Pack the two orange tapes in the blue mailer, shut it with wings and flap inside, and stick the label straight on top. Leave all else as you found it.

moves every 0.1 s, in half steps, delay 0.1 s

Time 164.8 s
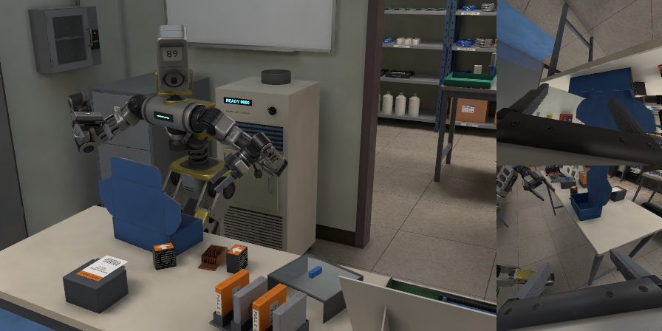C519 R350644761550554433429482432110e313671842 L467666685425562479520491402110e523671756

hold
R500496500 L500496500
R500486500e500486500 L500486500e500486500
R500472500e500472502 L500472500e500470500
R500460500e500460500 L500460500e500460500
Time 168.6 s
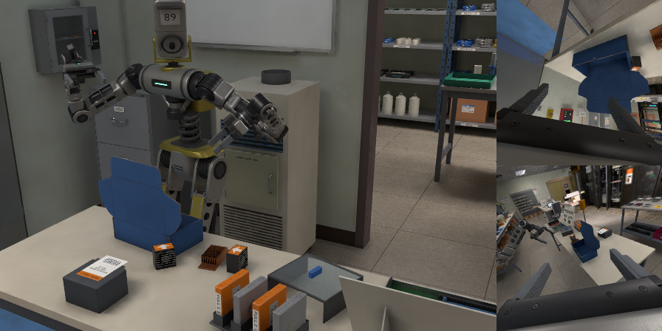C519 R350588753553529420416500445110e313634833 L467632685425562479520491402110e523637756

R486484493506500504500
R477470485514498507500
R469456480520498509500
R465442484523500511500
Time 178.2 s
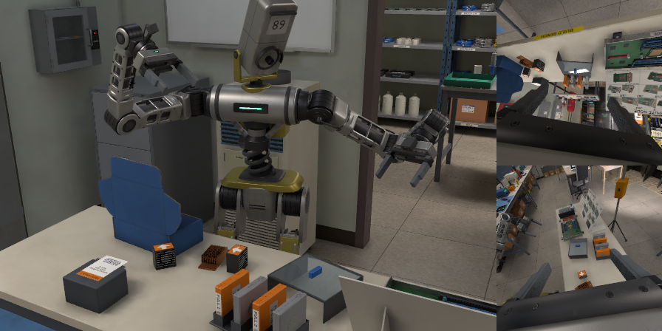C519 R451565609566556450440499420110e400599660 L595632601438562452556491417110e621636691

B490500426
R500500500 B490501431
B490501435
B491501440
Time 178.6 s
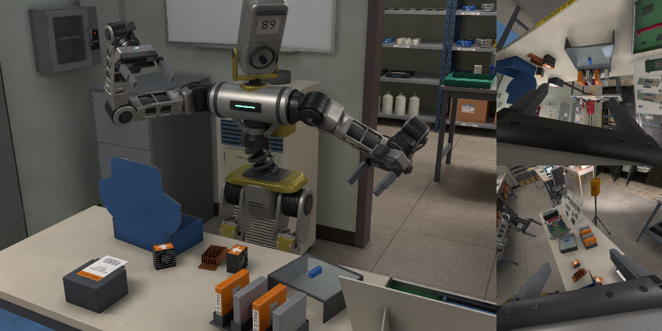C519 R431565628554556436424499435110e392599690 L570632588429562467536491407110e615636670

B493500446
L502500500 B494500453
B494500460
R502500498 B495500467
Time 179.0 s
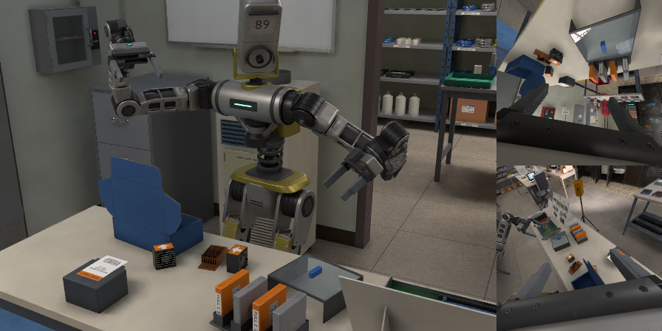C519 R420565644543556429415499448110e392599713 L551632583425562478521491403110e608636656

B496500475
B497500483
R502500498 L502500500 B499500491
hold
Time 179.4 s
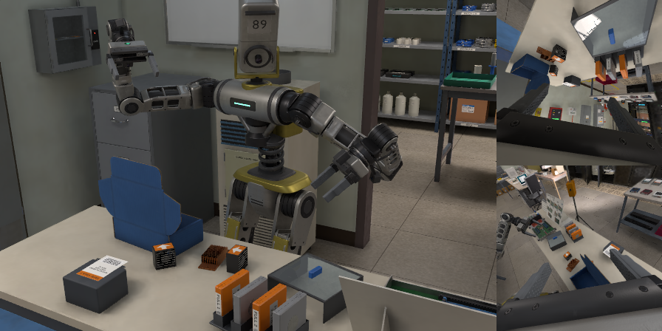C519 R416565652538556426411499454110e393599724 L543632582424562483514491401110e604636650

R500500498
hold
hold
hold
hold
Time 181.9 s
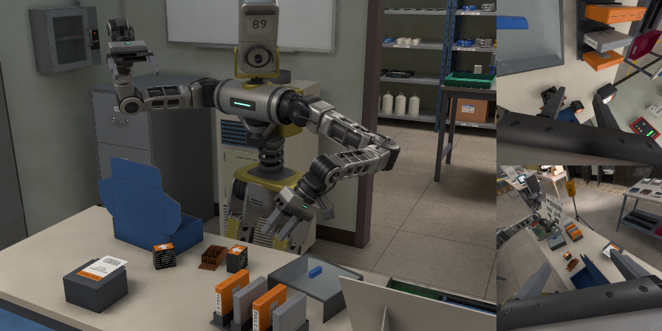C519 R416565651538556426411499454110e393599724 L511654563440579492433444451052e593618621

L479502483477524489500
L479502485477524489500
L479502485477524487500
L479502483477524485500
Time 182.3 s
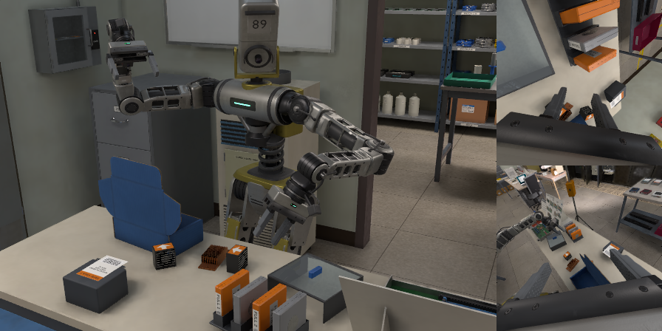C519 R416565651538556426411499454110e393599724 L506654560446583488420445475047e587619617

L481504483477524487500
L483504483477524487500
L483504483477522487500
L481504483477522487500
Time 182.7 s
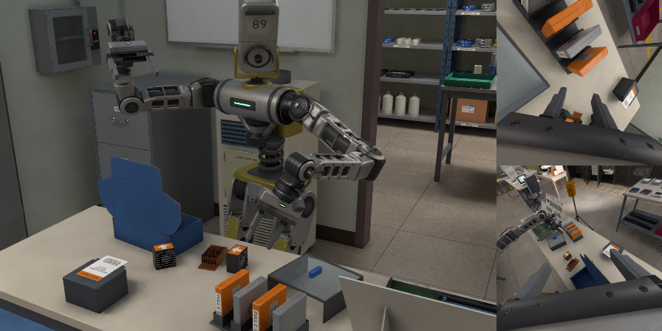C519 R416565651538556426411499454110e393599724 L502655556452586483412452500047e581622613

L481506483477524485500
L483506481477524485500
L483508481477524487500
L485510481477524487500
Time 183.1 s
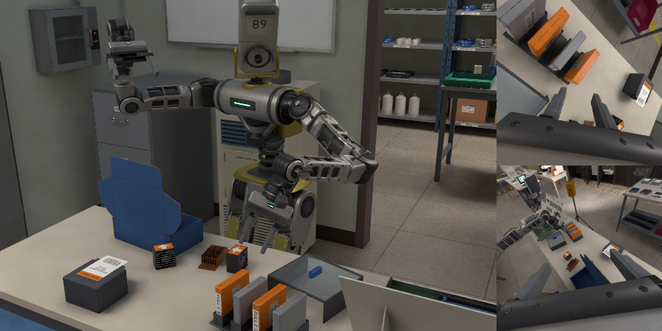C519 R416565651538556426411499454110e393599724 L498656552458588476410464523047e575624611

L483510481477524485500
L483510481477522485500
L483512481477524485500
L485514481479524485500
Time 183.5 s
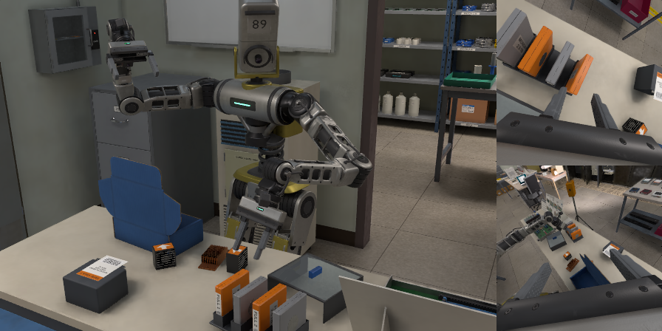C519 R416565651538556426411499454110e393599724 L494659548463587467413480545047e571626609

L485514481479522487500
L487514483481520487500
L491510487485516489500
L492506492490510493500
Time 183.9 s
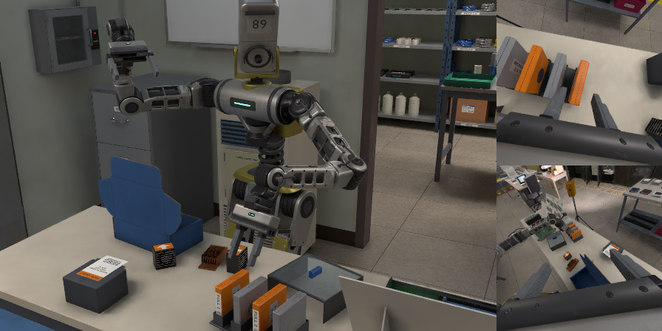C519 R416565651538556426411499454110e393599724 L491662544466585460420497560047e567627609

hold
hold
hold
L496508496500500500500
L493520490
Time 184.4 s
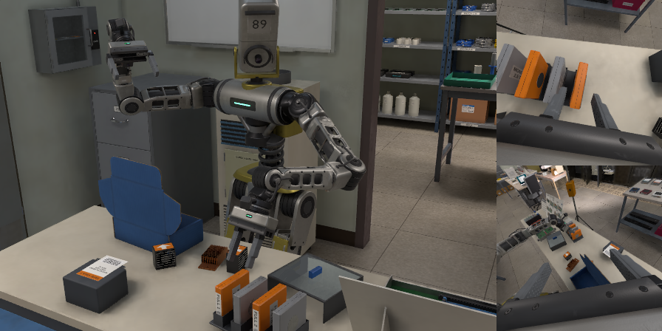C519 R416565651538556426411499454110e393599724 L491662543467585459422500563047e566627608

L487534481
L481546477
L481546477
L485540481
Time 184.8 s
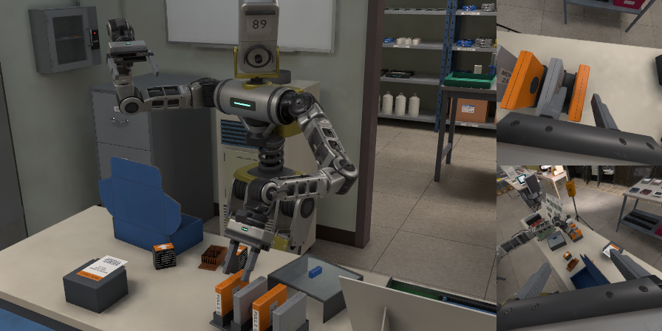C519 R416565651538556426411499454110e393599724 L487671539467585459422500563047e561630608

L491526487
L494516492
hold
hold
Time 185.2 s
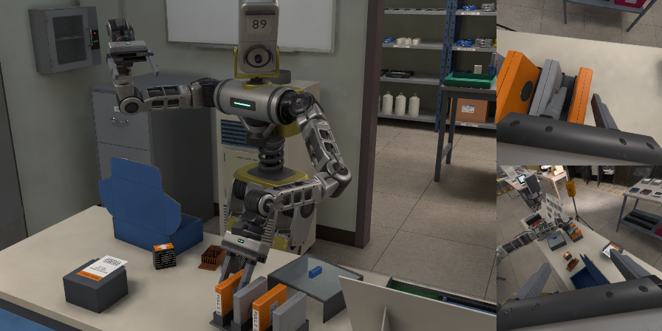C519 R416565651538556426411499454110e393599724 L486676536467585459422500563047e557632608

hold
L500500500500500500466
hold
hold
hold
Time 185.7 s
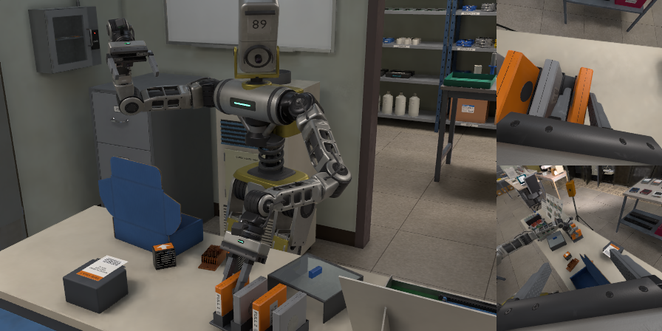C519 R416565651538556426411499454110e393599724 L486676536467585459422500563021e556632608

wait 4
L500492500
L500482500
L500462500
L500448502
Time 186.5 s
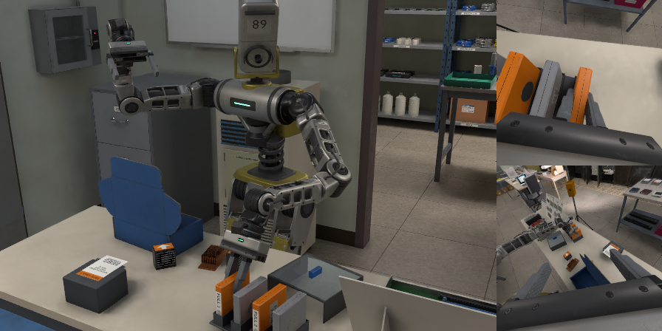C519 R416565651538556426411499454110e393599724 L486674536467585459422500563021e557632608

L497436514502502500500
L494436530506504502500
L489442555510506507500
L485452579516508507500
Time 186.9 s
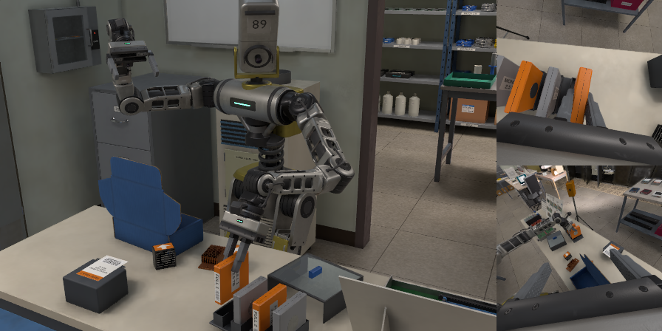C519 R416565651538556426411499454110e393599724 L485662540466585461423498564021e558628607

L485458595520508507500
L484460603520508509500e530490504
L486464607519508511500e532490506
L488468607522508509500
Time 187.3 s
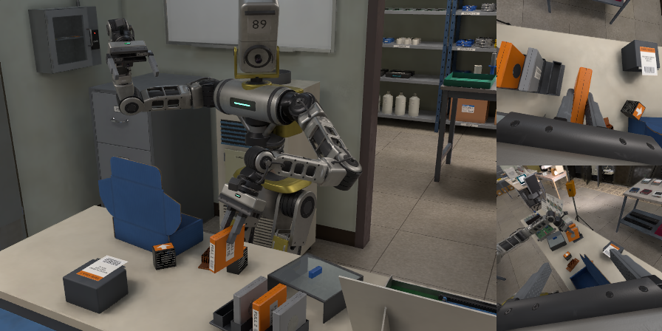C519 R416565651538556426411499454110e393599724 L482652559458587474427486567021e564626607

L486472607521506511500
L484476609519504511500
L482478609519502511500
L478482609519502511500
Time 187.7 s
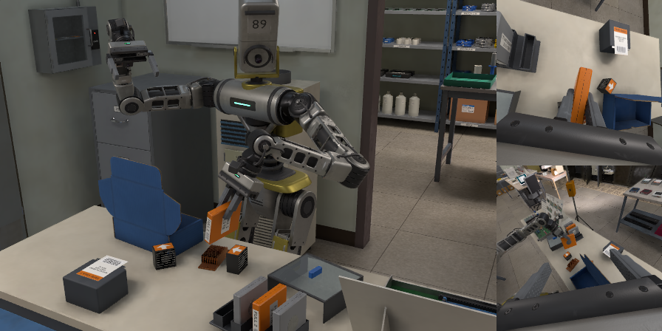C519 R416565651538556426411499454110e393599724 L479645582451586488432471567021e569626609

L472488609517500511500
L466492604515498513500
L456498600515496513500
L448502597513496513500
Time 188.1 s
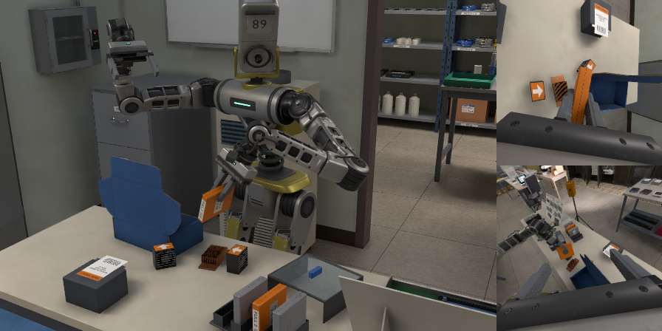C519 R416565651538556426411499454110e393599725 L473642605444583498435457562021e568629610

L439506591511494513500
L433508582509494513500
L426512574507492512500
L420516568505492512500
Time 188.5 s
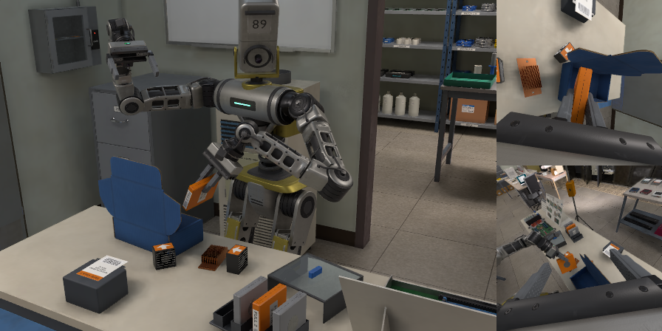C519 R416565651538556426411499454110e393599725 L460644625436577502437446555021e556638611

L414520563503492512500
L413520557503490512500
L409520551503490510500
L407522545501492510500
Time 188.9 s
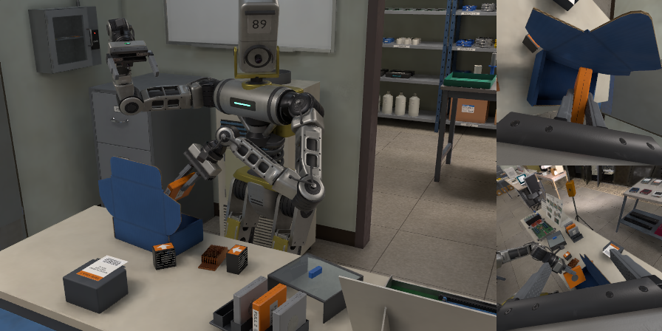C519 R416565651538556426411499454110e393599724 L442648639430571500438439549021e538647617

L410522539499492510500
L416522535500492508500
L436516524502494506500
L461510514e473500514
